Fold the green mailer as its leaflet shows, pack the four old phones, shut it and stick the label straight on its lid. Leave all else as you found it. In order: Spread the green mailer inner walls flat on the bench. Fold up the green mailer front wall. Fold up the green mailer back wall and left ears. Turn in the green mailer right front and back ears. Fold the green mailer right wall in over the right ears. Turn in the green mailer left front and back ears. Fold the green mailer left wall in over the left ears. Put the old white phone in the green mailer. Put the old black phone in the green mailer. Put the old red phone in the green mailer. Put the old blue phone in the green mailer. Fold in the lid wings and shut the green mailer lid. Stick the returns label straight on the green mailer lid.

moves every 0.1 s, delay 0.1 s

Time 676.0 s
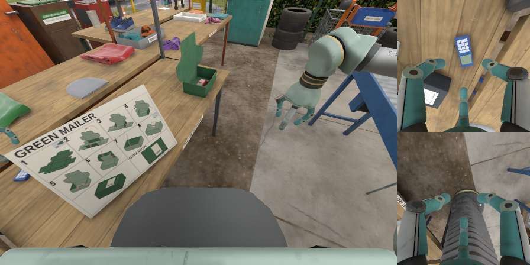C550 R580594342500600500533500406059t500462647i533519646m468519647e625533288 L320613323500600500409500458078t500547646i541476647m460477647e359545263 E500550

L500522513501486501500
L501510506
hold
L502498498500500500500
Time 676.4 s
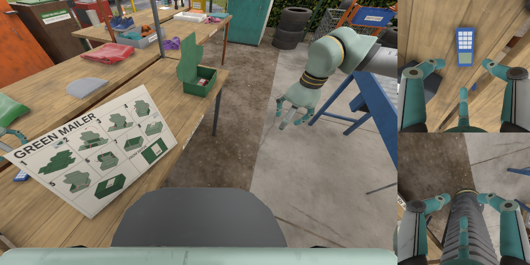C550 R580594342500600500533500406059t500462647i533519646m468519647e625533288 L319621327500600500417500444078t500547646i541476647m460477647e362549271 E500550

L501498498
hold
L501498499
hold
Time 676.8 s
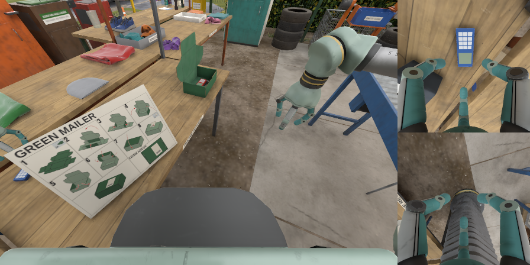C550 R580594342500600500533500406059t500462647i533519646m468519647e625533288 L319621327500600500417500444078t500547646i541476647m460477647e362549272 E500550

hold
L501497497
L501496497
hold
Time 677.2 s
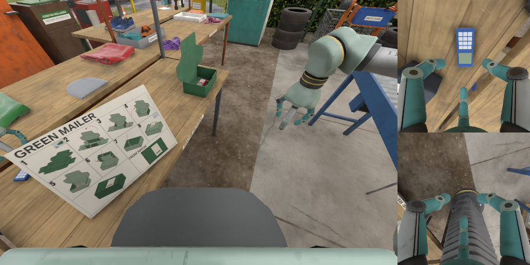C550 R580594342500600500533500406059t500462647i533519646m468519647e625533288 L319621327500600500417500444078t500547646i541476647m460477647e362549272 E500550

hold
hold
L501519499
L500539499
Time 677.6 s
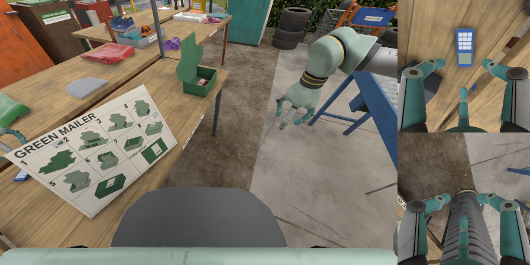C550 R580594342500600500533500406059t500462647i533519646m468519647e625533288 L319621327500600500417500444078t500547646i541476647m460477647e362549271 E500550

L499550499
L500544500501500500500
L501531499
L501519498
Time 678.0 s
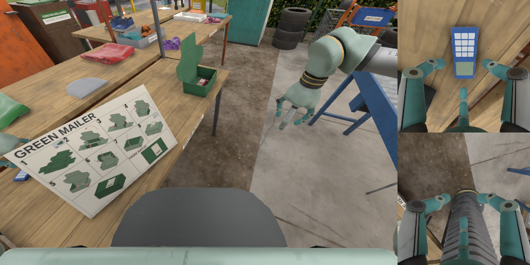C550 R580594342500600500533500406059t500462647i533519646m468519647e625533288 L319637327500600500417500444078t500547646i541476647m460477647e364558276 E500550

L502508498
hold
hold
hold
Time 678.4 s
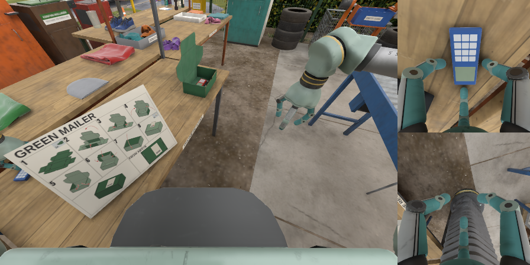C550 R580594342500600500533500406059t500462647i533519646m468519647e625533288 L318640327500600501417501444078t500547646i540477646m459477646e365561278 E500550

Lt500496500i496502501m504501500
Lt500488500i490506500m511505500
Lt500488500
L500502499t500488500i489506500m510506500
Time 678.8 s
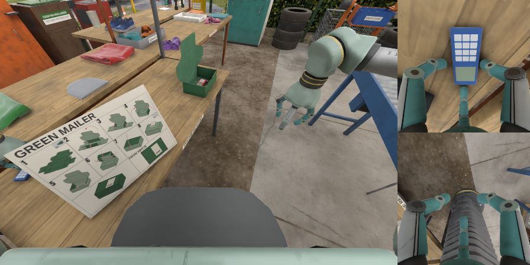C550 R580594343500600500533500406059t500462647i533519646m468519647e625533288 L319640327500600501417501444063t500539647i535480646m466480646e365561278 E500550

Lt500488500i490505500m510506500
Lt500496499i495503499m505503499
Lt500487495i483510494m516509494
Lt500478491i472516487m526515487
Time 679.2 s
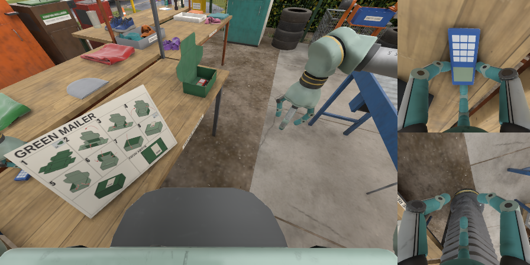C550 R580594343500600500533500406059t500462647i533519646m468519647e625533288 L318640327500600500417500444051t500534647i530483646m472484646e365561278 E500550

Lt500475490i470517485m528516486
Lt500477491m526514487
Li471518485
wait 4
Li472519485m525513487
hold
hold
hold
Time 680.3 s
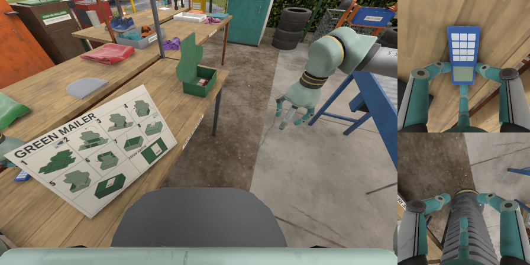C550 R580594343500600500533500406059t500462647i533519646m468519647e625533288 L318641327500600500417500444046t500531645i528483645m475486645e365561278 E500550

L501498499
L501494499
L501490499
L501484498i472520485
L502475498
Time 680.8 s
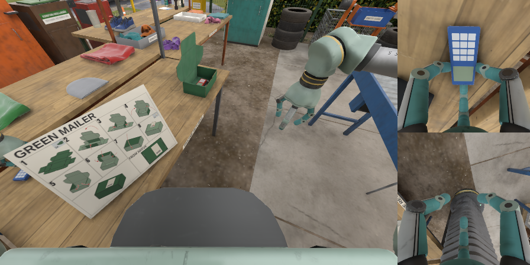C550 R580594342500600500533500406059t500462647i533519646m468519647e626533288 L319639327500600500417500444046t500531646i529484645m475486645e365559276 E500550

L505465499
L516458502500503500500
L529455505500507500500
L542453507500511500500
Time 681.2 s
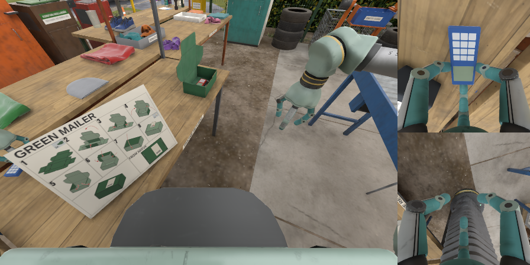C550 R580594342500600500533500406059t500462647i533519646m468519647e626533288 L321628328500600500416500446046t500531646i529484645m475486645e362553272 E500550

L550451508500513500500
L556451509500514500500
L558451509500515499500
R501499499 L559451508499516499500e502479499
